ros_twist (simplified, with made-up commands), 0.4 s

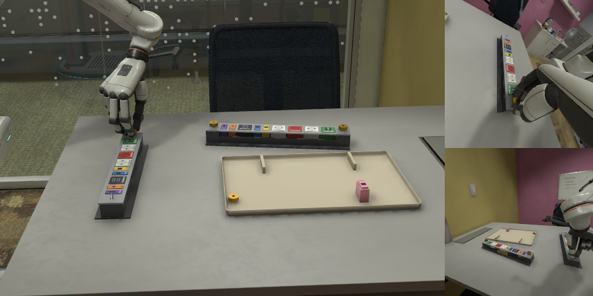R 525 137 66, 1 -1 -100, -58 -81 1, 16, tips 21 48 176, 34 86 178, 9 84 177, -14 61 80, -31 59 72. Base. Camera 624 -1525 741, 9 91 -41, 99 -11 -2

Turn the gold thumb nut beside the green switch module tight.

twist: {linear: {x: 0.001, y: -0.001, z: 0.000}, angular: {x: 0.00, y: 0.00, z: -2.00}}
gripper: {position: 0.001}
thumb: {thumb_x: -0.001, thumb_y: -0.006, thumb_z: 0.002}
index: {index_x: 0.002, index_y: 0.002, index_z: -0.001}
middle: {middle_x: 0.000, middle_y: 0.000, middle_z: 0.000}
ring: {ring_x: 0.000, ring_y: 0.000, ring_z: 0.000}
little: {little_x: 0.000, little_y: 0.000, little_z: 0.000}
cmd_vel: {linear: {x: 0.000, y: 0.000}, angular: {z: 0.000}}
